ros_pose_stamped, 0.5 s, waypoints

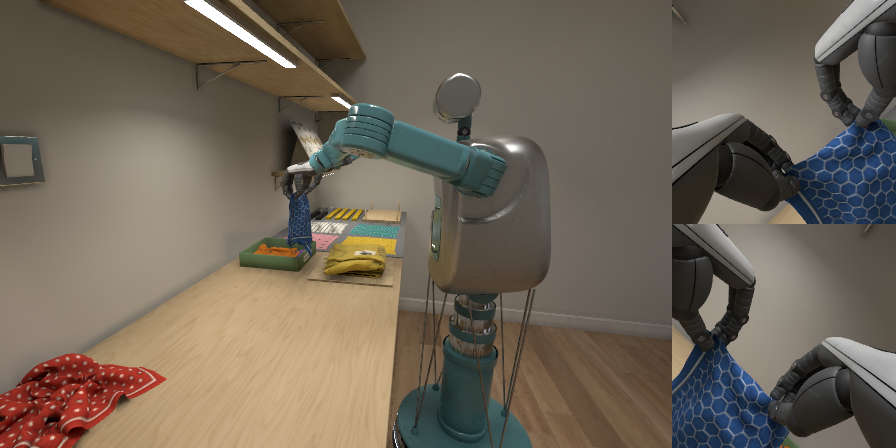R 590 -42 1072, 31 19 -93, 93 16 34, 0, tips 16 43 122, 21 57 124, 5 58 124. L 590 66 1072, 31 -19 -93, -93 16 -34, 0, tips 16 -43 122, 21 -58 124, 4 -57 124. Base. Camera 250 1074 1220, 19 -96 -22, -98 -20 1
right_pose: {position: {x: 0.5896, y: -0.0421, z: 1.0718}, orientation: {x: 0.625, y: 0.759, z: 0.175, w: 0.058}}
right_gripper: {position: 0.0000}
right_thumb: {thumb_x: 0.0160, thumb_y: 0.0425, thumb_z: 0.1221}
right_index: {index_x: 0.0208, index_y: 0.0566, index_z: 0.1239}
right_middle: {middle_x: 0.0047, middle_y: 0.0579, middle_z: 0.1239}
left_pose: {position: {x: 0.5901, y: 0.0656, z: 1.0725}, orientation: {x: -0.626, y: 0.758, z: -0.173, w: 0.060}}
left_gripper: {position: 0.0000}
left_thumb: {thumb_x: 0.0159, thumb_y: -0.0432, thumb_z: 0.1224}
left_index: {index_x: 0.0207, index_y: -0.0583, index_z: 0.1244}
left_middle: {middle_x: 0.0042, middle_y: -0.0569, middle_z: 0.1245}
base: {forward: 0.0000, left: 0.0000, turn_left: 0.000}

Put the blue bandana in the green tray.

right_pose: {position: {x: 0.5899, y: -0.0411, z: 1.0721}, orientation: {x: 0.621, y: 0.762, z: 0.174, w: 0.061}}
right_thumb: {thumb_x: 0.0161, thumb_y: 0.0476, thumb_z: 0.1200}
right_index: {index_x: 0.0205, index_y: 0.0519, index_z: 0.1221}
right_middle: {middle_x: 0.0048, middle_y: 0.0565, middle_z: 0.1234}
left_pose: {position: {x: 0.5900, y: 0.0664, z: 1.0721}, orientation: {x: -0.627, y: 0.757, z: -0.175, w: 0.059}}
left_thumb: {thumb_x: 0.0162, thumb_y: -0.0497, thumb_z: 0.1201}
left_index: {index_x: 0.0210, index_y: -0.0525, index_z: 0.1223}
left_middle: {middle_x: 0.0042, middle_y: -0.0547, middle_z: 0.1236}
base: {forward: 0.0011, left: -0.1028, turn_left: 0.001}
